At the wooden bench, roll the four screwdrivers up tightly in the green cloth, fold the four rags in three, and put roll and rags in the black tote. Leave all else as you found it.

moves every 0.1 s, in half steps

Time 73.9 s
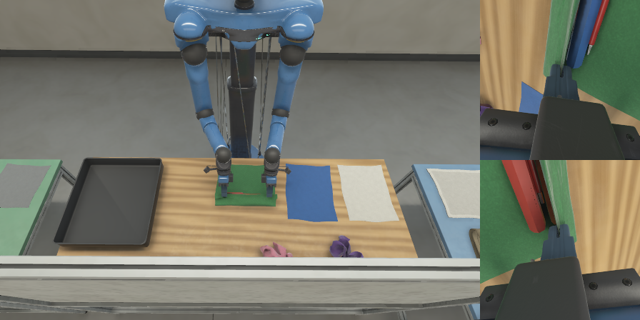C558 R485812393500586449499449414002e455770496 L543811393500586449501551586002e560770500

R500506516488500502500 L502506516488500500500
R500506516488500502500 L502506516488500500500
R500504518488500500500 L502504516488500500500
R500504518488500500500 L500502518488500500500
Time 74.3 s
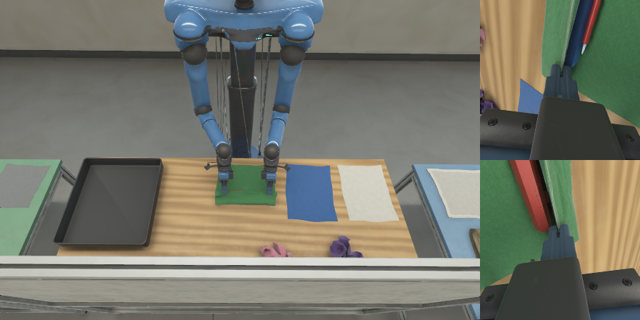C558 R485812396500581441500441419002e452770504 L543812396500581442501558581002e562770508

R498504516490500500500 L500504518488500500500
R498504516490500500500 L500504516490500500500
R500502516490500500500 L502502516490500500500
R500502516490500500500 L502504516490500500500
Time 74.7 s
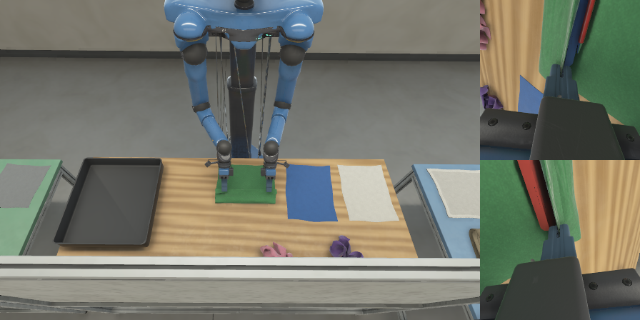C558 R485813400500576435500435424002e449770510 L543813400499576435501565576002e564769515

R500504518490502500500 L500504516490500500500
R500504516490502502500 L500502516490498500500
R498504512492500502500 L502502512
R498502508 L502502506496500498500
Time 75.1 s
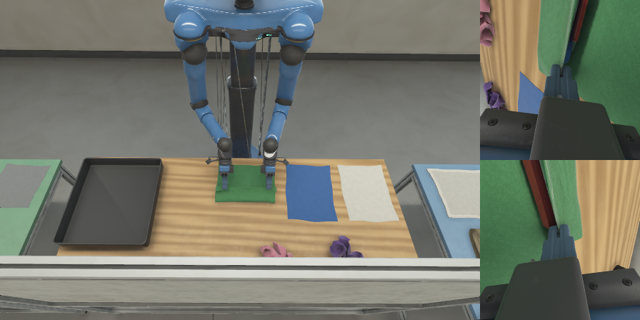C558 R485813403500572430500430428002e446769514 L543813403500572431500569572002e566768521

R500502504498500500500
hold
hold
R498500498
